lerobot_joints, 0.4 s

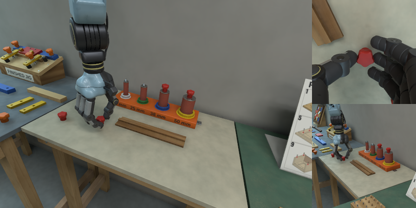R joints 46 37 30 133 -62 22 -104, 502 -163 43, 3 -4 -100, -79 61 -5, 25, tips 0 -23 175, 30 19 177, 0 25 179, -30 19 177. Torso joints 571. Camera 49 -370 384, 87 2 -49, 9 -99 12
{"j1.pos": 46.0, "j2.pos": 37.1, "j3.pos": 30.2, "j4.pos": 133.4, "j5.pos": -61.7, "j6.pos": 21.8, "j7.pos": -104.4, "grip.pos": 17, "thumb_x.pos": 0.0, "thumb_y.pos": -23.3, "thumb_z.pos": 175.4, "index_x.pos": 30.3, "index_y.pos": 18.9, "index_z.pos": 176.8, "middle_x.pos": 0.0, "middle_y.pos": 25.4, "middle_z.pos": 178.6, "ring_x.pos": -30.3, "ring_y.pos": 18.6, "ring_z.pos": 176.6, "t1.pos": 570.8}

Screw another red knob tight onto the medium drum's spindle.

{"j1.pos": 57.7, "j2.pos": 37.5, "j3.pos": 43.6, "j4.pos": 126.0, "j5.pos": -51.0, "j6.pos": 33.6, "j7.pos": -128.5, "grip.pos": 7, "thumb_x.pos": 0.0, "thumb_y.pos": -17.2, "thumb_z.pos": 173.4, "index_x.pos": 30.3, "index_y.pos": 18.5, "index_z.pos": 176.7, "middle_x.pos": 0.0, "middle_y.pos": 17.5, "middle_z.pos": 176.5, "ring_x.pos": -30.3, "ring_y.pos": 18.8, "ring_z.pos": 176.8, "t1.pos": 570.7}
